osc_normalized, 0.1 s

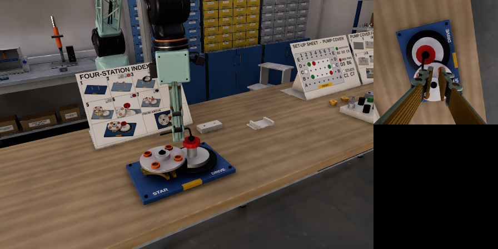R 827 46 148, 0 0 -100, 95 -32 0, 16. Camera 1469 -189 494, -84 34 -43, 41 91 -6

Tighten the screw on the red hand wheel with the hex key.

[-0.039, -0.004, -0.001, 0.004, 0.006, 0.007, 0.82]
